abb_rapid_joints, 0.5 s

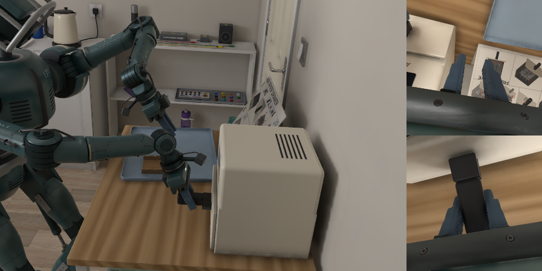R joints 85 0 -89 48 -105 64 -152, 650 38 855, 39 17 -91, 40 -92 -1, 29. L joints 124 36 -117 114 79 -78 100, 501 179 987, 51 22 -83, -41 91 -1, 26. Torso joints 313. Base. Camera 1090 -910 1587, -36 82 -44, 90 43 5
T_ROB_R: MoveAbsJ [84.7,-0.1,-89.5,48.5,-105.4,64.5,-151.8], vmax, fine, tool0;
T_ROB_R: g_MoveTo 29.2;
T_ROB_L: MoveAbsJ [124.5,36.2,-117.2,114.0,79.0,-78.4,100.3], vmax, fine, tool0;
T_ROB_L: g_MoveTo 25.9;
Set_torso [313.4];
Set_base [0.0,0.0,0.0];

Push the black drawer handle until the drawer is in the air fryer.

T_ROB_R: MoveAbsJ [84.8,0.1,-89.6,49.1,-106.0,64.1,-150.7], vmax, fine, tool0;
T_ROB_R: g_MoveTo 56.2;
Set_base [0.5,0.2,0.0];
